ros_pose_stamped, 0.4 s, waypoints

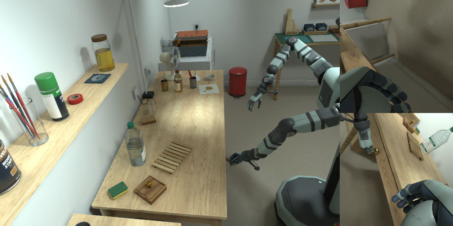R 451 -226 894, 0 0 -100, 82 57 0, 52, tips 12 7 105, 18 72 106, 3 72 105, -11 73 102. L 607 104 684, 73 17 -66, -5 98 21, 3, tips 13 -31 104, 18 -47 105, 4 -47 105, -11 -48 102. Base. Camera 672 1285 1858, 21 -81 -54, -98 -18 -10
right_pose: {position: {x: 0.4506, y: -0.2265, z: 0.8937}, orientation: {x: 0.462, y: 0.887, z: 0.001, w: 0.002}}
right_gripper: {position: 0.0524}
right_thumb: {thumb_x: 0.0124, thumb_y: 0.0067, thumb_z: 0.1049}
right_index: {index_x: 0.0179, index_y: 0.0715, index_z: 0.1056}
right_middle: {middle_x: 0.0032, middle_y: 0.0719, middle_z: 0.1052}
right_ring: {ring_x: -0.0108, ring_y: 0.0727, ring_z: 0.1025}
left_pose: {position: {x: 0.6072, y: 0.1037, z: 0.6835}, orientation: {x: 0.021, y: 0.910, z: 0.105, w: 0.400}}
left_gripper: {position: 0.0032}
left_thumb: {thumb_x: 0.0126, thumb_y: -0.0315, thumb_z: 0.1043}
left_index: {index_x: 0.0175, index_y: -0.0473, index_z: 0.1053}
left_middle: {middle_x: 0.0037, middle_y: -0.0473, middle_z: 0.1048}
left_ring: {ring_x: -0.0108, ring_y: -0.0482, ring_z: 0.1024}
base: {forward: 0.0000, left: 0.0000, turn_left: 0.000}

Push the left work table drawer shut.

right_pose: {position: {x: 0.4507, y: -0.2263, z: 0.8937}, orientation: {x: 0.462, y: 0.887, z: 0.001, w: 0.002}}
right_gripper: {position: 0.0525}
right_thumb: {thumb_x: 0.0124, thumb_y: 0.0064, thumb_z: 0.1049}
right_index: {index_x: 0.0178, index_y: 0.0717, index_z: 0.1056}
right_middle: {middle_x: 0.0032, middle_y: 0.0724, middle_z: 0.1053}
right_ring: {ring_x: -0.0108, ring_y: 0.0729, ring_z: 0.1025}
left_pose: {position: {x: 0.6144, y: 0.1029, z: 0.6835}, orientation: {x: 0.021, y: 0.910, z: 0.105, w: 0.401}}
left_thumb: {thumb_x: 0.0127, thumb_y: -0.0315, thumb_z: 0.1043}
left_index: {index_x: 0.0175, index_y: -0.0476, index_z: 0.1053}
left_middle: {middle_x: 0.0037, middle_y: -0.0474, middle_z: 0.1048}
left_ring: {ring_x: -0.0114, ring_y: -0.0501, ring_z: 0.1030}
base: {forward: 0.0002, left: 0.0000, turn_left: 0.000}
